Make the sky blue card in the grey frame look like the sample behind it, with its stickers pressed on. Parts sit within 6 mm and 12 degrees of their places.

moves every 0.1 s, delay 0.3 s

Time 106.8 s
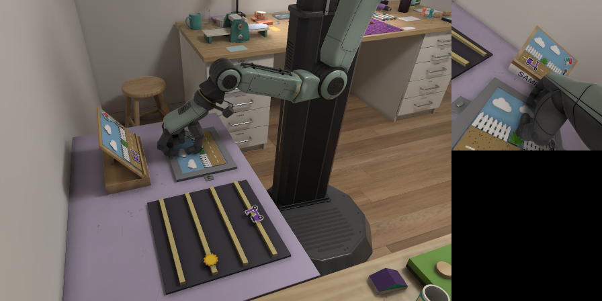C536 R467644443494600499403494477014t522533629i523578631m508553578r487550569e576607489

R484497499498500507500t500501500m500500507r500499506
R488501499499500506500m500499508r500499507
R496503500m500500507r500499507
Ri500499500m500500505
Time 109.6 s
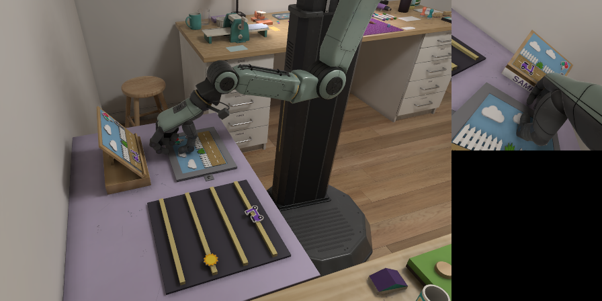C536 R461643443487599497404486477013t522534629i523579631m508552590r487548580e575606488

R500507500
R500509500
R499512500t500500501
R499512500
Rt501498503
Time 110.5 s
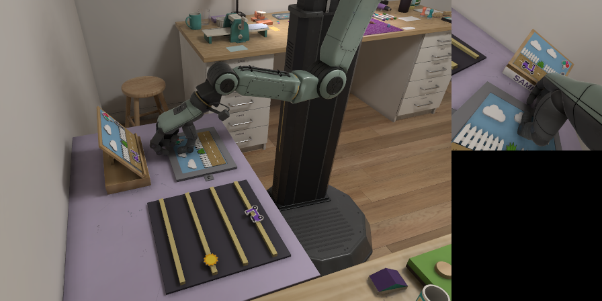C536 R461644443486599497404486477010t521536626i523579631m508552590r487548580e575606488

R500503500t502494506
R500492500t502493507i500501500
R505486494t501488506i499504500
R513483485500499500500t500489502i499506500
R523487475500498498500t499496497
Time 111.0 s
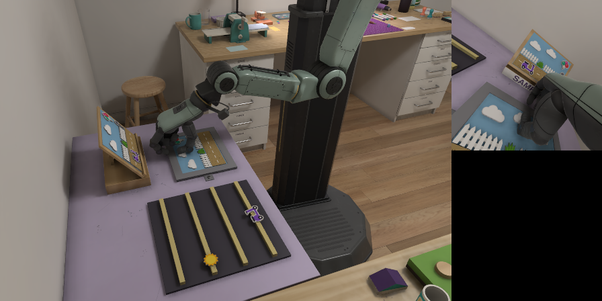C536 R461643443487599497404487477011t523535629i523579631m508552590r487548580e575606488

R530494466501498497500t499501496
R533499461
R534500459501499497500
R534500460500498497500t500501499
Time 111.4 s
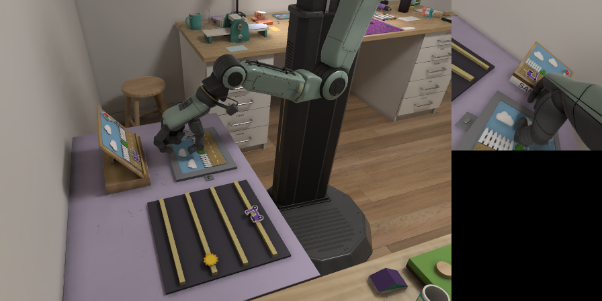C536 R467637437488599497404488475025t523524632i522584631m508552590r487548580e576607487

R534499461500498497500
R534500461500498497500
R533500460500498497500
R534500460501498497500
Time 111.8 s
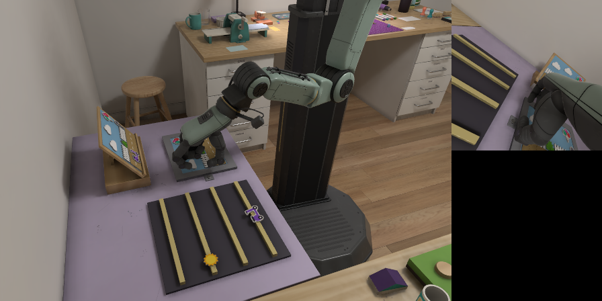C536 R484637418492600498404492473022t523527629i522585631m508552590r487548580e580607484

R534500460501498497500
R534501461500498496500
R533503461500498496500
R526506469500498497500
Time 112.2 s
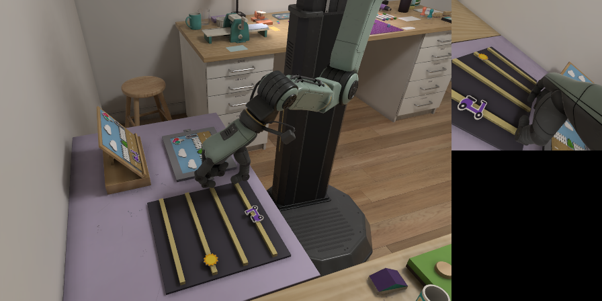C536 R500637401496600500405496470022t523528629i522585631m508552590r487548580e582606478

R518510479
R510511489500499499500
R503508496
R500505500
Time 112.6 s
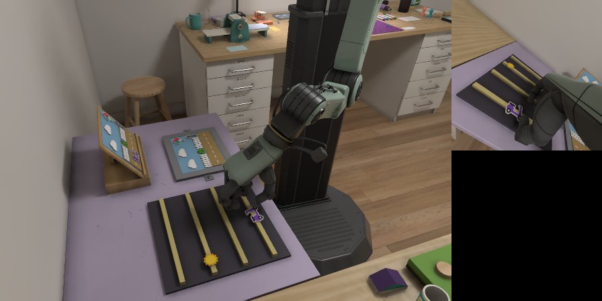C536 R513639386500600500405500468022t523528629i522585631m508552590r487548580e583605471

hold
hold
hold
Rt500502500i501497500
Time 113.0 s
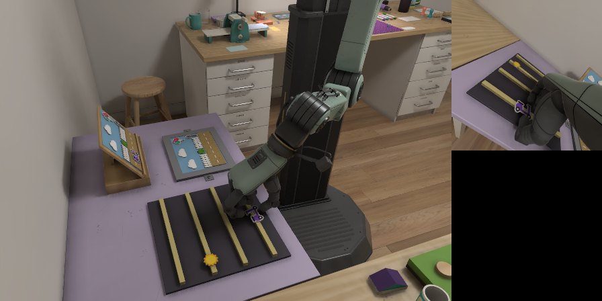C536 R514642384500600500405500468022t523528629i522585631m508552590r487548580e584605470

Rt500505500i501494500
hold
Ri500495500
Rt500499499i500499499
Rt500501499i500498499m500500497r500500497
Ri500498498m500499496r500500496
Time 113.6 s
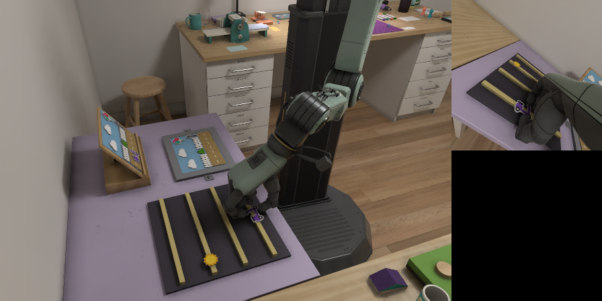C536 R514642384500600500405500467017t523530629i523580631m508552590r487548580e584605471

Rt500503499i501497499
Rt500504499i501496499m500500496r500500496
R500497500m500500496
R500494500m500500496r500500497
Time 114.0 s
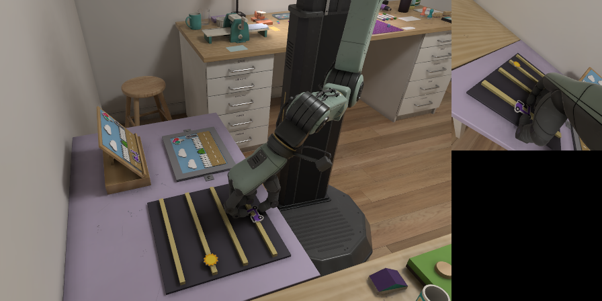C536 R514642384500600500405500467016t523531629i523578630m508552587r487548577e584605471

R500491500m500500496r500501497
R500491500r500501497
R500495500
Rm500501498r500501498
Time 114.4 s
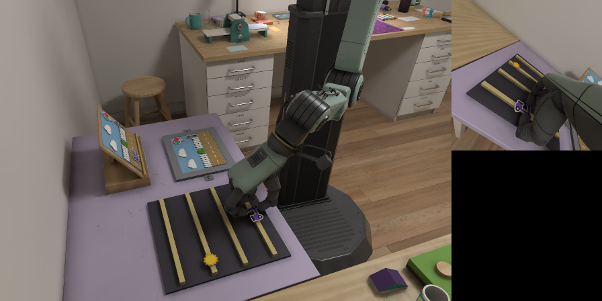C536 R514641384500600500405500467014t523532629i524579631m508552583r487548574e583605470

hold
hold
R496497511
R491495524
R487496536
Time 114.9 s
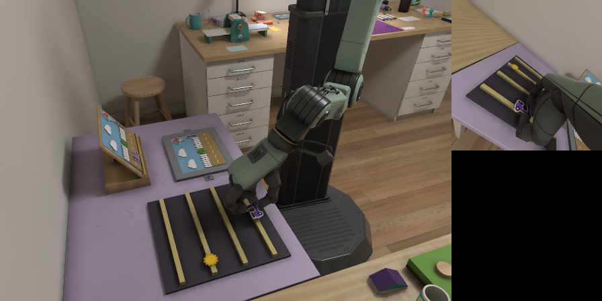C536 R514639384500600500405500467015t523532629i524579631m508553579r487550570e583604470

R484498544
R483499546500501501500
R483500546
R483501546
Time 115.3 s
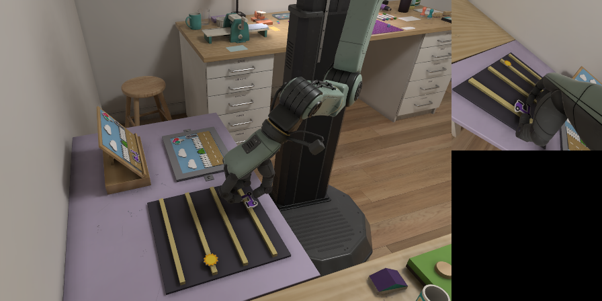C536 R511637393500600500405500467015t523532629i524579631m508553578r487550569e584606475

R482500547500500501500
R482500547
R483501546
R483503545500501501500
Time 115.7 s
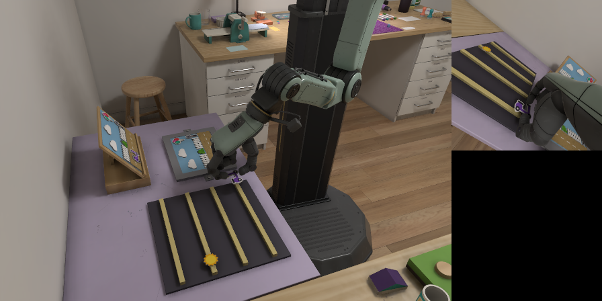C536 R503637414500600500405499468015t523532629i524579631m508553578r487550569e587608486

R484506543
R488510532
R494513519
R498509508501500501500
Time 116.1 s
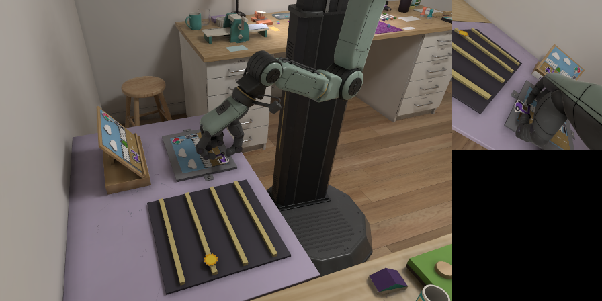C536 R495637434499600499405498468015t523532629i524579631m508553578r487550569e591609493

hold
hold
R500502500
R500504500t500502499i500496499
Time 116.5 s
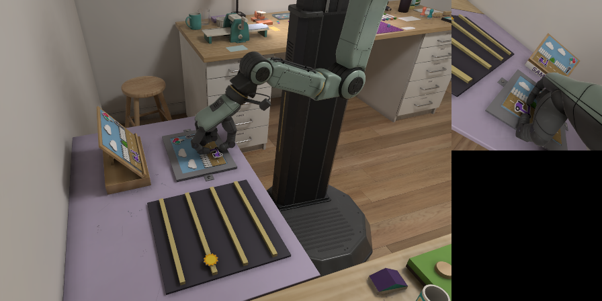C536 R491642444498600499405498468015t523532629i524579631m508553578r487550569e593610495

R500504500t500501500i500499500
Rt500499500i500501500
hold
Rt500498500i500502500
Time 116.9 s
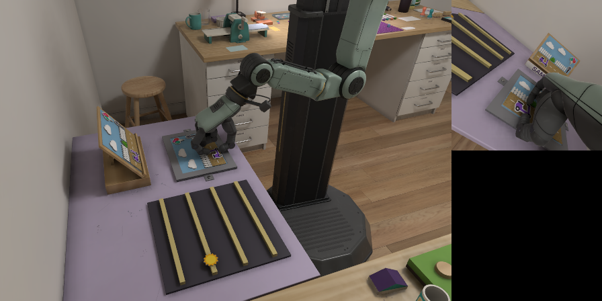C536 R491643444498600499405498468015t523532629i523579631m508553578r487550569e593610495

Rt500496500i500504500m500500504r500499504
Ri499505500m500500507r500499506
Ri499504499m500500507r500499507
Rm500500507r500499506
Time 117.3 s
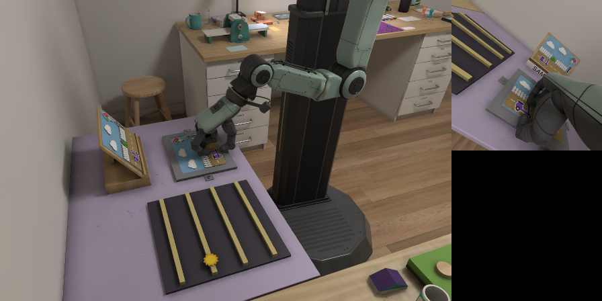C536 R491643444498600499405498468016t523531629i523580631m508553578r487550569e593610495

Rr500499504
Rt500501500m500500503
Rr500500501
Rr500500501
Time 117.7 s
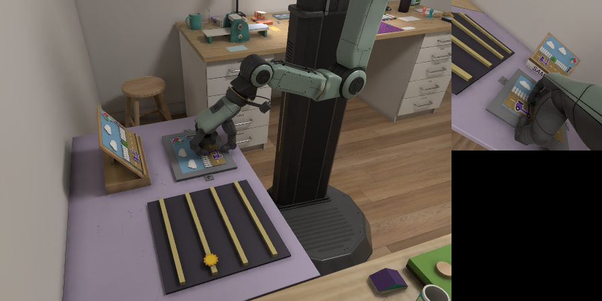C536 R491643444498600499405497468022t523527629i522585630m508552586r487549577e593610495

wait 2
R500496500
R498494498500501501500
R491495492498501506500
R485497486497500510500
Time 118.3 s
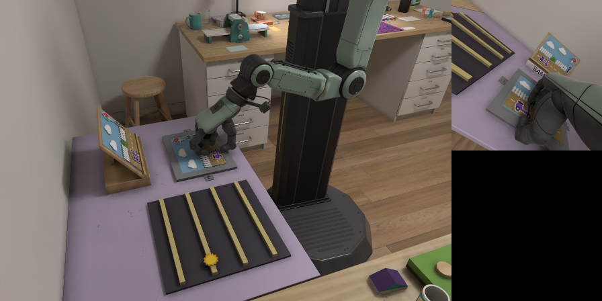C536 R491643444498600499405498468021t523528629i522585630m508552589r487548580e593610495

R489500490498499508500
R496502496
R500503500
hold
